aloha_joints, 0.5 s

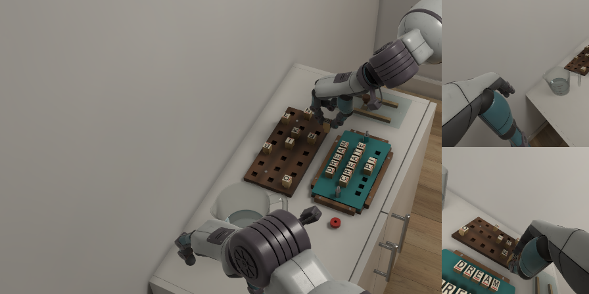R joints 128 38 -89 123 53 -80 77, 700 8 97, 8 2 -100, 98 19 8, 3, tips 21 41 153, 24 74 155, 9 54 87. L joints 90 109 -30 115 101 -71 16, 537 570 307, 0 1 -100, -100 0 0, 119, tips 22 14 152, 30 -130 154, 6 -130 154. Torso joints 276. Camera 138 923 1242, 48 -45 -75, -76 -64 -9
[1.563, 1.899, -0.525, 2.011, 1.766, -1.240, 0.272, 1.00, 0.022, 0.014, 0.152, 0.030, -0.130, 0.154, 0.006, -0.130, 0.154, 2.240, 0.662, -1.548, 2.141, 0.919, -1.391, 1.343, 0.02, 0.021, 0.041, 0.153, 0.024, 0.074, 0.155, 0.009, 0.054, 0.087, 0.276]

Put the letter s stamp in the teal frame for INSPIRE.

[1.563, 1.899, -0.529, 2.013, 1.765, -1.237, 0.272, 1.00, 0.022, 0.014, 0.152, 0.030, -0.130, 0.154, 0.006, -0.130, 0.154, 2.254, 0.567, -1.548, 2.353, 0.918, -1.592, 1.601, 0.00, 0.022, 0.050, 0.151, 0.025, 0.067, 0.153, 0.009, 0.054, 0.081, 0.278]
